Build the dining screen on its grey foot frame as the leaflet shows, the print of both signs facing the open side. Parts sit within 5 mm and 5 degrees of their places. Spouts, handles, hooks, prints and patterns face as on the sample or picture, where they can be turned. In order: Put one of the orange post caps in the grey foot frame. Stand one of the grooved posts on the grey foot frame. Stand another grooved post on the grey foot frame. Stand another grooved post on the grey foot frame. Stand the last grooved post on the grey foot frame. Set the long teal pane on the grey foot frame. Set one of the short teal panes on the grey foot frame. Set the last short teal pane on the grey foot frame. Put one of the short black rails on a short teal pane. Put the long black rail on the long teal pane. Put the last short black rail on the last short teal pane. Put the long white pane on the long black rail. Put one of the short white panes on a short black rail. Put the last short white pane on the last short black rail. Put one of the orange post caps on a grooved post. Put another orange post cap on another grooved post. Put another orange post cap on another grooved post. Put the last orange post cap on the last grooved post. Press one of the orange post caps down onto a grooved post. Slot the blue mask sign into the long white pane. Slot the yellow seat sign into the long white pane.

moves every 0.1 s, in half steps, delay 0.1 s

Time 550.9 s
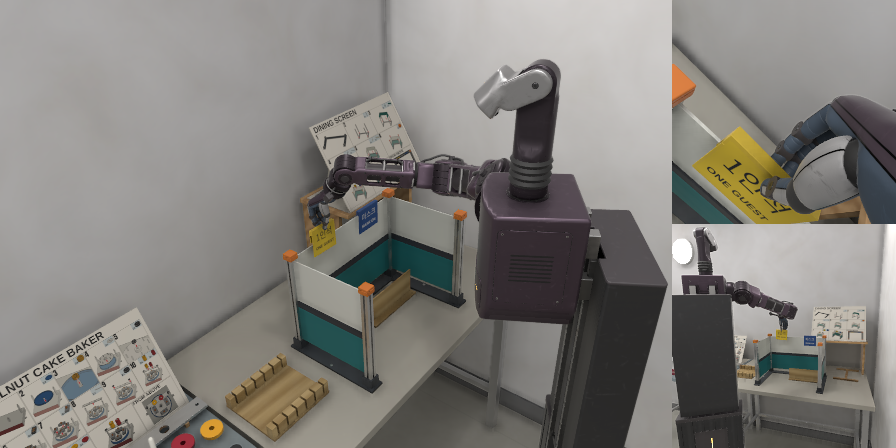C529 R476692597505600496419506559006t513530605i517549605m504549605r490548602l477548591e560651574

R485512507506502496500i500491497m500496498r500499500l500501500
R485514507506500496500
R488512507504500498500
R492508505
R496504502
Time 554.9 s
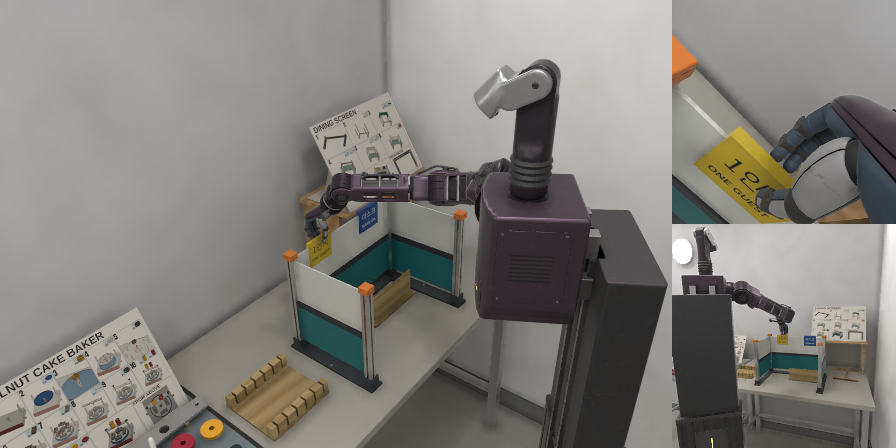C529 R473703599504600503420501560025t513521605i518558606m503558605r489559602l477560591e557656571

R518442475l500504500
R537440453l500503500
R553452434
R562460421l500502500
R564464417
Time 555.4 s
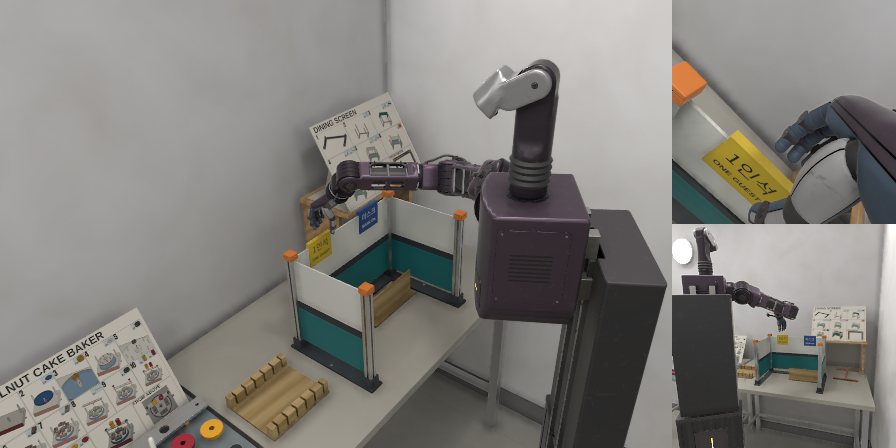C529 R479691592503600503420500560044t513511605i518568606m503568605r489568602l477569591e564651575

R564464417
R562466419e543432517
R559468425
R551474436
R538480451
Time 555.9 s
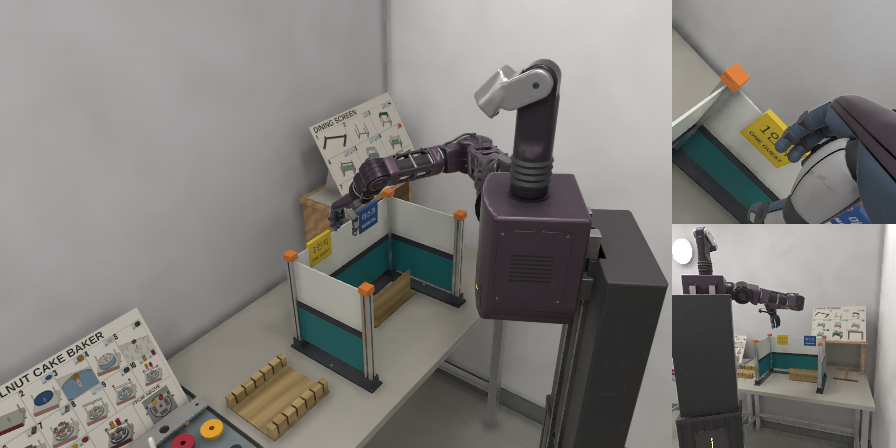C529 R494682573503600504420500560045t513511605i518568606m503568605r489568602l477570591e576637579

R524488468
R511494483
hold
hold
hold
